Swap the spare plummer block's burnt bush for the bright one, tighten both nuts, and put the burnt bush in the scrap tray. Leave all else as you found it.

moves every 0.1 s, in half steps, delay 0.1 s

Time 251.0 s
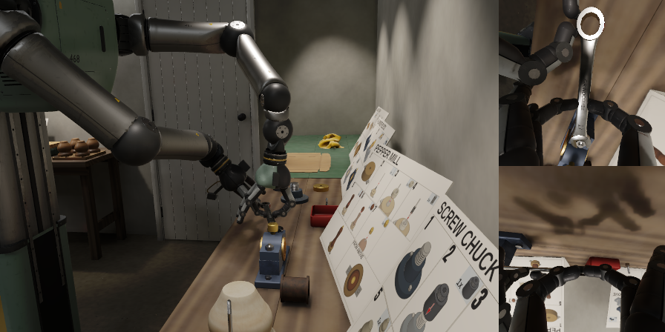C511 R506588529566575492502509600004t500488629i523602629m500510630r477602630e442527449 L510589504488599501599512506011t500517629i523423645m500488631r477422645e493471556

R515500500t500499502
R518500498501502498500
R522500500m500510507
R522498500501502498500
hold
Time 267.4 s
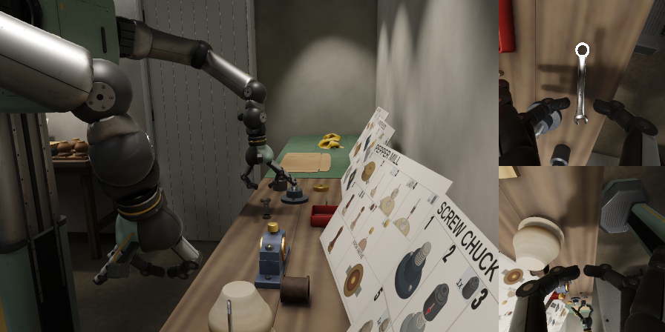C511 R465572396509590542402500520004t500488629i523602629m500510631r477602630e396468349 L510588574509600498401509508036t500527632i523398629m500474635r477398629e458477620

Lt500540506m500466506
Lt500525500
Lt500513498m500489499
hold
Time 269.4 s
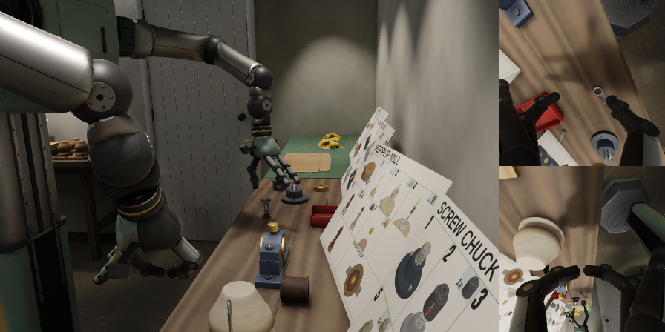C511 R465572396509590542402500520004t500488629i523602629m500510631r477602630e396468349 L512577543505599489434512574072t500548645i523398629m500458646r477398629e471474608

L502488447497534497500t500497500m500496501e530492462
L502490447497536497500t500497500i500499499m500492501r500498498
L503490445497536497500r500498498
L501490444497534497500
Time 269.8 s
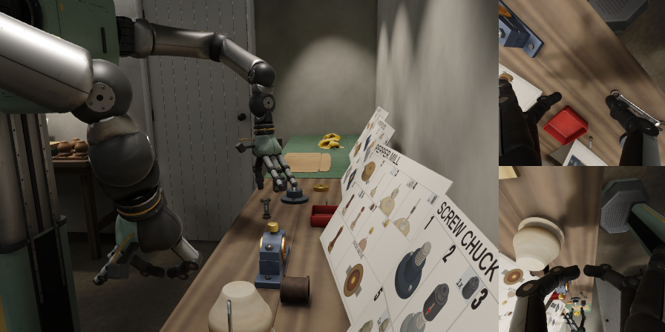C511 R465572396509590542402500520004t500488629i523602629m500510631r477602630e396468349 L513574529504599485460515590069t500546645i523398630m500459647r477401632e479472599

L500490446495534496500
L503492445495536496500
L503492445495536496500r500497498
L501494444495534496500
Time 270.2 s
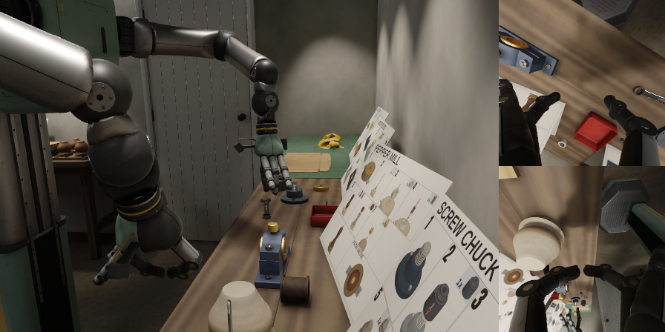C511 R465572396509590542402500520004t500488629i523602629m500510631r477602630e396468349 L514572517502598482486518597068t500544645i523399630m500459647r477401633e484472591

L503496445496534494500r500496496
L503496443496536494500e522492451
L501496442496536494500r500498498
L503496445494534493500
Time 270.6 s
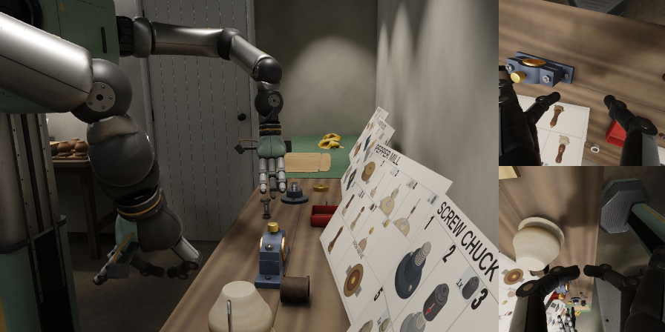C511 R465572396509590542402500520004t500488629i523602629m500510631r477602630e396468349 L514572505501598479510521597068t500544645i523399630m500459647r477398630e487471583

L502498447494534493500
L502498447494534493500
L502500447494534493500
L500502446494534493500
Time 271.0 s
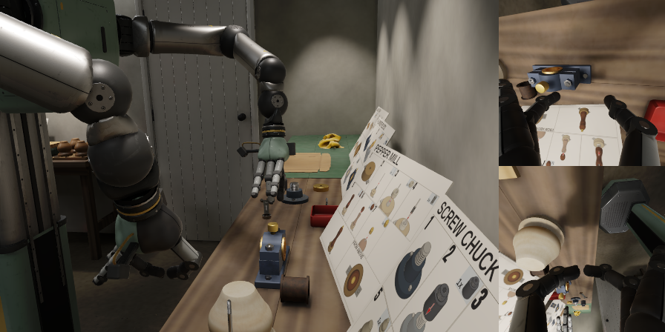C511 R465572396509590542402500520004t500488629i523602629m500510631r477602630e396468349 L515571491499597475539523589068t500544645i523399630m500459647r477397629e491471572

L501502444495534491500
L502502447495534491500
L504502448495534491500
L502502447493534491500e509496445
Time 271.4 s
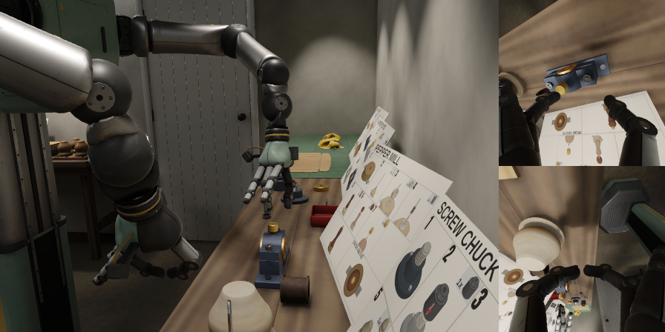C511 R465573396509590542402500520004t500488629i523602629m500510631r477602630e396468349 L516572479497596472562524575068t500544645i523399630m500459647r477397629e493472561

L501504449493532491500
L503504449493532491500
L503506449493534491500
L501508449494534489500
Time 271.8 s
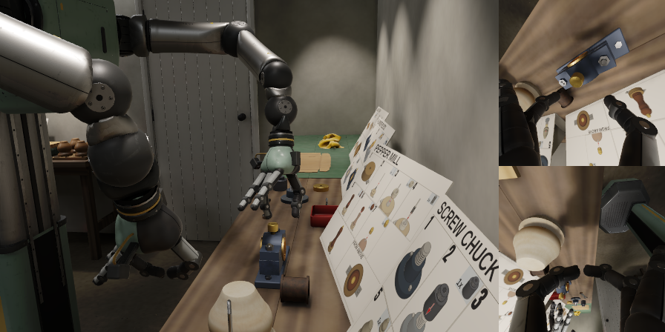C511 R465572396509590542402500520004t500488629i523602629m500510631r477602630e396468349 L517573466496595468580522555068t500544645i523399630m500459647r477397629e493472551

L501508449494534489500
L501508449494532489500
L502508451494532489500
L502508451494534489500
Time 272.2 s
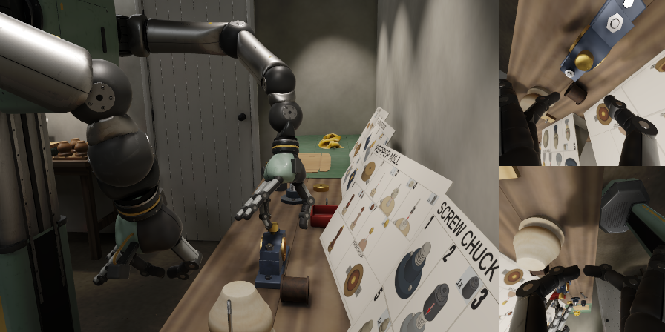C511 R465572396509590542402500520004t500488629i523602629m500510631r477602630e396468349 L517576454495594465593517532068t500544645i523399630m500459647r477397629e493473540

L501508453494532489500
L501512453492532488500
L501512455492534488500
L503512456492532488500
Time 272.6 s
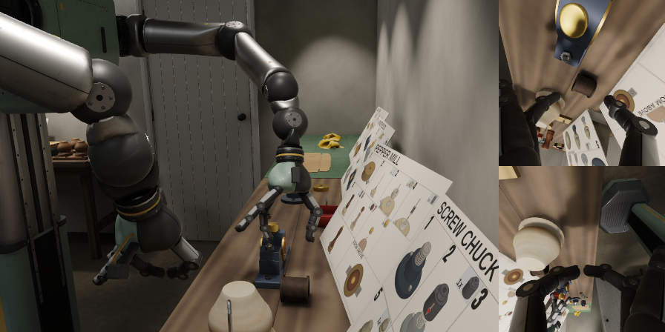C511 R465572396509590542402500520004t500488629i523602629m500510631r477602630e396468349 L518578445494593463599511510068t500544645i523399630m500459647r477397629e491475531

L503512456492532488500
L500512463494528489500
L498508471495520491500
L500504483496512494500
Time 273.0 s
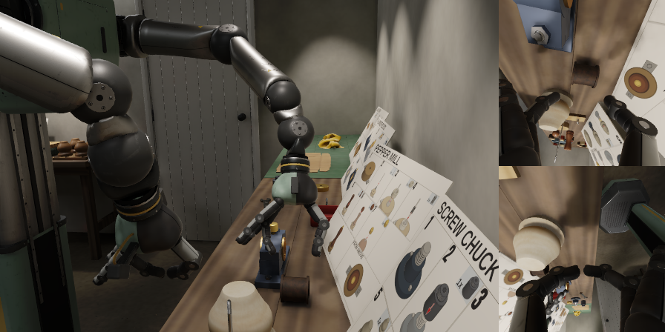C511 R465573396509590542402500520004t500488629i523602629m500510631r477602630e396468349 L518582434492591460599502484068t500544645i523399630m500459647r477397629e487478520

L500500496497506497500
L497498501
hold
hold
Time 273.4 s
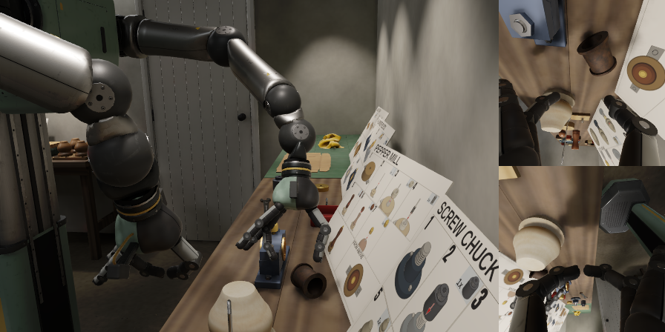C511 R465572396509590542402500520004t500488629i523602629m500510631r477602630e396468349 L519582432492591459598500479068t500544645i523399630m500459647r477397629e486479519

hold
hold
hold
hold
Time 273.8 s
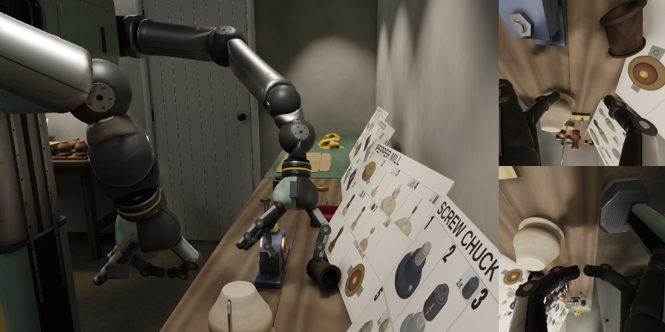C511 R465572396509590542402500520004t500488629i523602629m500510631r477602630e396468349 L519582432492591459598500479068t500544645i523399630m500459647r477397629e486479519

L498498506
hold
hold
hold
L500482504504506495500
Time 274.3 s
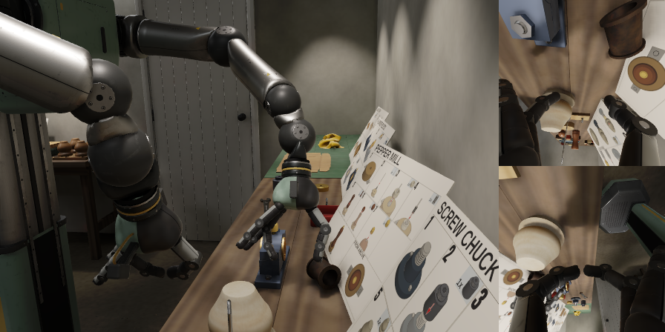C511 R465572396509590542402500520004t500488629i523602629m500510631r477602630e396468349 L519582432492591458598500480068t500544645i523399630m500459647r477397629e487479519

L503466508506514490500
L506454513509518484500
L509448516512522481500
L513448516513524479500
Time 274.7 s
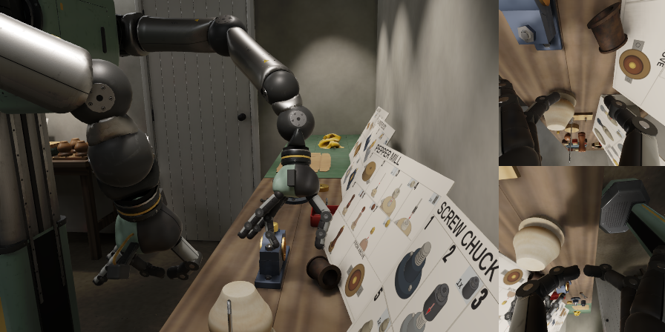C511 R465572396509590542402500520004t500488629i523602629m500510631r477602630e396468349 L521573434497594465594491466068t500544645i523399630m500459647r477397629e487469518

L511458515514524482500e495470481
L511464515514526482500e491482484
L513470516514526482500e492482482
L513476516516526483500e492488477
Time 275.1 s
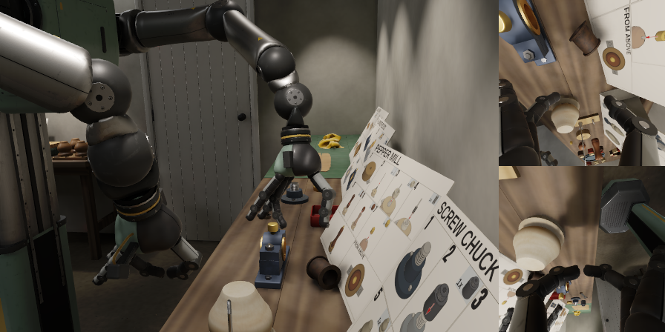C511 R465572396509590542402500520004t500488629i523602629m500510631r477602630e396468349 L523566437504596474585483450068t500544645i523399630m500459647r477397629e487463517

L513482516516526483500e488496476
L513490516515526484500e488502476
L513496516517526485500e488504471
L512504518519526486500e485516468
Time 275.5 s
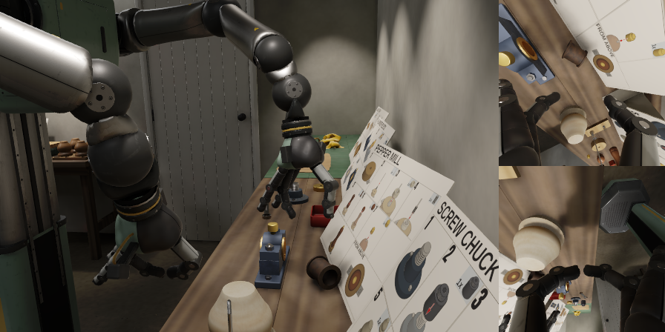C511 R465572396509590542402500520004t500488629i523602629m500510631r477602630e396468349 L527563440512598485569480430068t500544645i523399630m500459647r477397629e484461512

L512510518519526486500e487520469
L510518517519526486500e485526468
L512526518519524486500e481532467
L511532515519526486500e480538464
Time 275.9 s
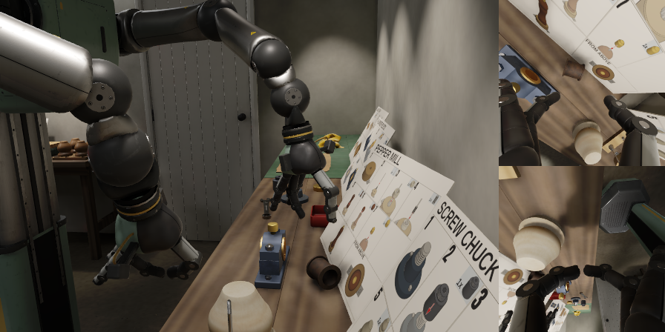C511 R465572396509590542402500520004t500488629i523602629m500510631r477602630e396468349 L531568444521598496552485416068t500544645i523399630m500459647r477397629e482465507

L511538515520526488500e472546461
L511544515520524488500e469556460
L509546514519524490500e464562460
L508536507514520491500e465560464
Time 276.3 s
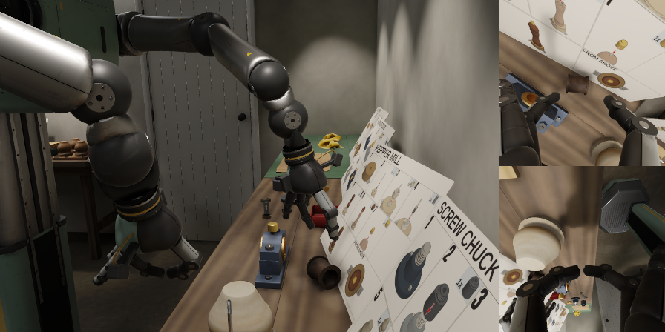C511 R465572396509590542402500520004t500488629i523602629m500510631r477602630e396468349 L534577447528596505533495406068t500544645i523399630m500459647r477397629e476476499

L504526506509514493500e466568471
L499516508506506496500e471556480
L496510516505502498500e481534488
hold
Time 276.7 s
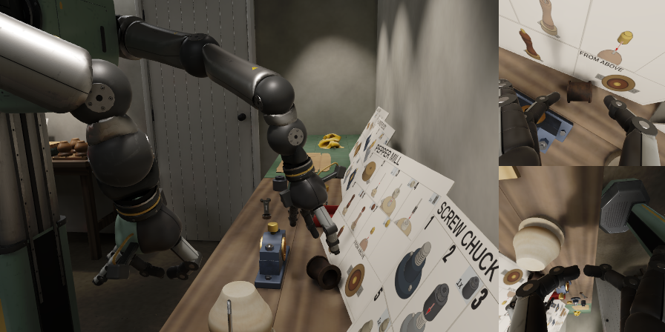C511 R465573396509590542402500520004t500488629i523602629m500510631r477602630e396468349 L535582447531594509527500404068t500544645i523399630m500459647r477397629e472486496

hold
hold
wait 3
L493496506
hold
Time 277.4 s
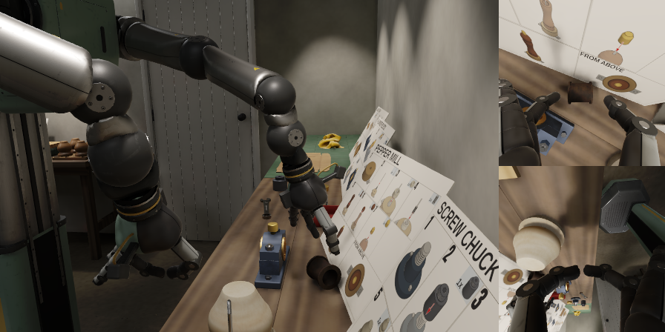C511 R465572396509590542402500520004t500488629i523602629m500510631r477602630e396468349 L535582447532594509527500404068t500544645i523399630m500459647r477397629e471486496

hold
hold
hold
hold
Le493516497
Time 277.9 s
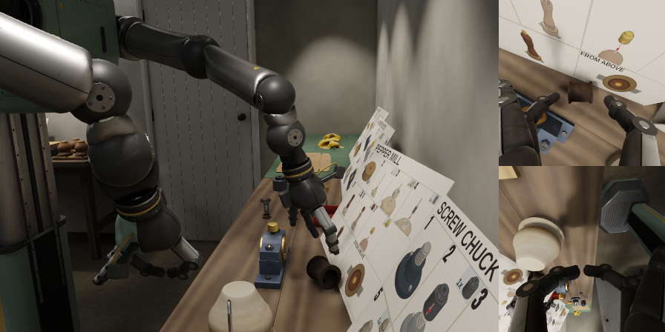C511 R465572396509590542402500520004t500488629i523602629m500510631r477602630e396468349 L535582447532594509527500404068t500544645i523399630m500459647r477397629e472486497

hold
Le496516500
Le499516504
Le500516506
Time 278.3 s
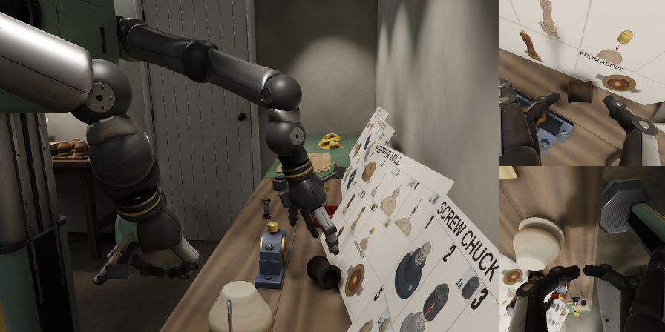C511 R465572396509590542402500520004t500488629i523602629m500510631r477602630e396468349 L535582448532594509527500404068t500544645i523399630m500459647r477397629e473489499

Le501514509
Le501516509
Le502518512
Le501520513
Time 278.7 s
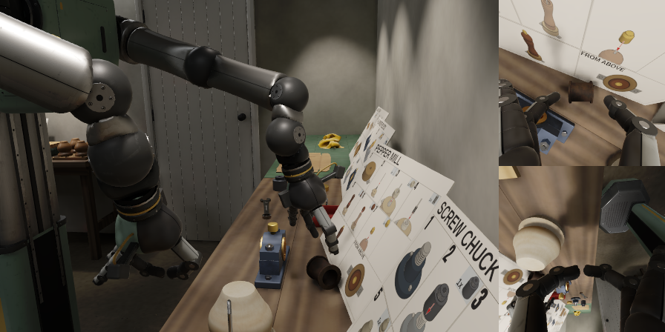C511 R465573396509590542402500520004t500488629i523602629m500510631r477602630e396468349 L535582448532594509527501404068t500544645i523399630m500459647r477397629e474491501

Le499522513
Le499524513
Le497528514
Le494530515
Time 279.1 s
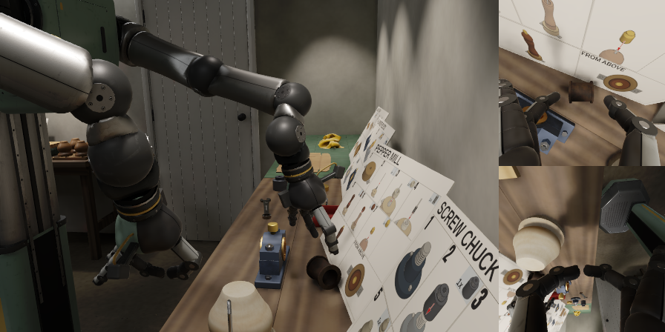C511 R465572396509590542402500520004t500488629i523602629m500510631r477602630e396468349 L535582448532594509527501404068t500544645i523399630m500459647r477397629e474498507

L497504503e492528510
L494522504
L494536504
L496538505498500499500
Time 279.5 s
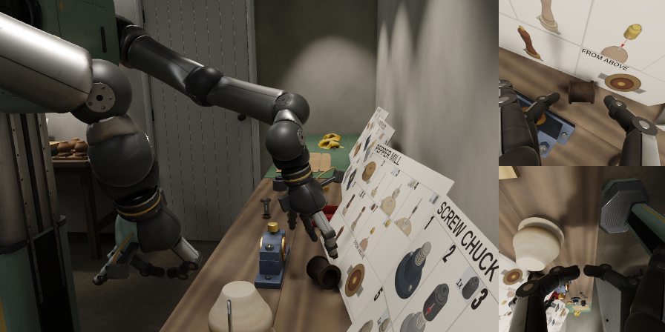C511 R465572396509590542402500520004t500488629i523602629m500510631r477602630e396468349 L534586448531594509527501404068t500544645i523399630m500458647r477397629e473503508

L497534503497500501500
L497530503
L497520503
hold
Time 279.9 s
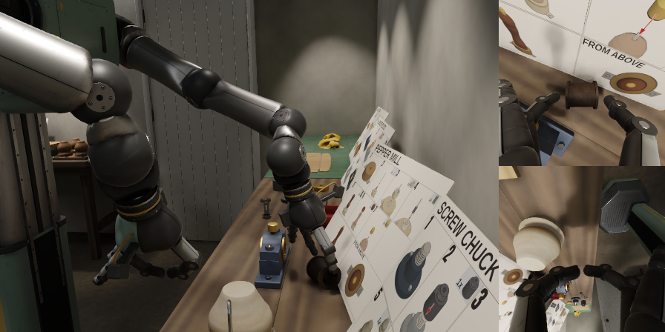C511 R465572396509590542402500520004t500488629i523602629m500510631r477602630e396468349 L534593448531595509527500404068t500544645i523399630m500458647r477397629e471504507

hold
hold
hold
L497498503t500498500m500503500
Lt500494500m500506500
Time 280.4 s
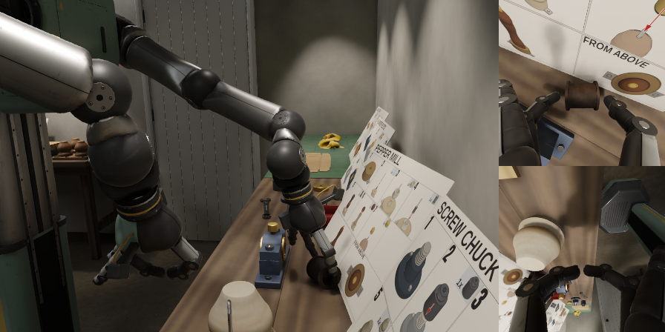C511 R465572396509590542402500520004t500488629i523602629m500510631r477602630e396468349 L534594448531595509527500404068t500544645i523399630m500459647r477397629e471505507

Lt500491500m500509500
Lt500489500m500511500
Lt500488500m500512500
Lt500488500m500503500
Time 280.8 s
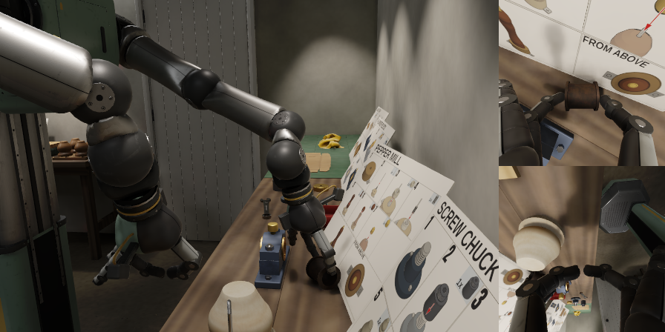C511 R465572396509590542402500520004t500488629i523602629m500510631r477602630e396468349 L534594448531595509527500404051t500536645i523399630m500467647r477397629e471505506

Lt500494498i500500499m500511497r500502502
Lt500486495i500502502m500526491r500505504
Lt500478492i500505504m500539484r500506505
Li500506505m500537486r500506505
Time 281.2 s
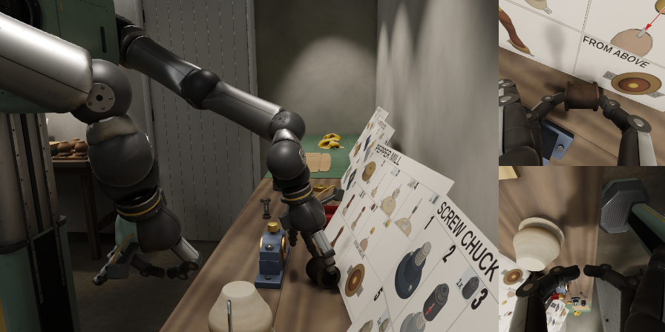C511 R465573396509590542402500520004t500488629i523602629m500510631r477602630e396468349 L534594448531595509527500404048t500534645i523402633m500468646r477400631e471505506

Lt500476493i500507505m500537486r500506505
Li500507505r500506505
Lr500507505
Li500505503r500507504
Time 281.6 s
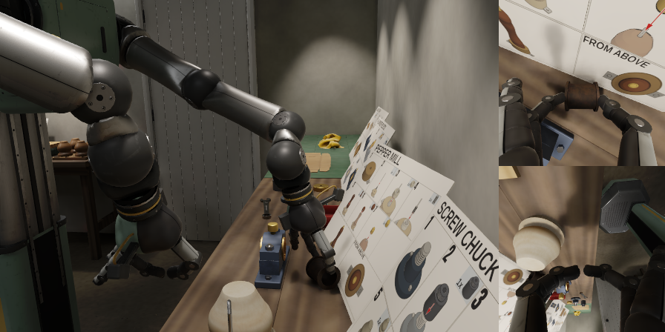C511 R465572396509590542402500520004t500488629i523602629m500510631r477602630e396468349 L534594448531595509527500404047t500533645i523409639m500469646r477407637e471505506

L496492505
L496486505i500504502r500506503
L498478506i500504502r500507504
L498474506i500504502r500507504
